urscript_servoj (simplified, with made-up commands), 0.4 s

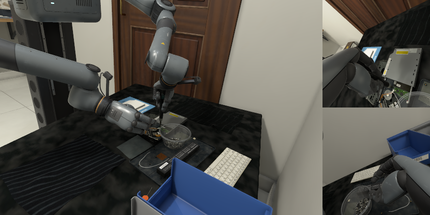R joints 36 50 -73 102 151 32 -16, 541 -29 637, 30 81 -50, 94 -34 1, 8, tips 16 29 123, 25 64 125, 6 44 75, -13 40 67. L joints 62 28 -83 73 89 -104 -160, 487 127 617, -7 -3 -100, 78 -62 -3, 8, tips 16 -34 123, 24 -58 124, 6 -59 124, -14 -43 56. Torso joints 526. Base. Camera 883 -468 960, -50 74 -44, 81 59 7
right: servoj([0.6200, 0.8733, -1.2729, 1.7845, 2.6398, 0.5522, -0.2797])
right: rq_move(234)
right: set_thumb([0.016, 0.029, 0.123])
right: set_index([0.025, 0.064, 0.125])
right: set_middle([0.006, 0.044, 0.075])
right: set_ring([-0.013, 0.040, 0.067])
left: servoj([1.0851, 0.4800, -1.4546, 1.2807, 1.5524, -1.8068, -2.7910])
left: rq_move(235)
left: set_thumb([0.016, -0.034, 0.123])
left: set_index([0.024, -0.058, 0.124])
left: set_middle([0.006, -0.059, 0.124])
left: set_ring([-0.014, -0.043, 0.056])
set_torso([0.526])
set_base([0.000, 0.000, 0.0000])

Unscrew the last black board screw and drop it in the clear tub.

right: set_thumb([0.017, 0.029, 0.124])
right: set_index([0.025, 0.063, 0.125])
left: servoj([1.0859, 0.4849, -1.4522, 1.2865, 1.5536, -1.8096, -2.7899])
left: rq_move(255)
left: set_thumb([0.022, -0.070, 0.105])
left: set_index([0.023, -0.039, 0.115])
left: set_middle([0.006, -0.039, 0.112])
left: set_ring([-0.013, -0.042, 0.057])
set_base([0.000, 0.000, -0.0001])
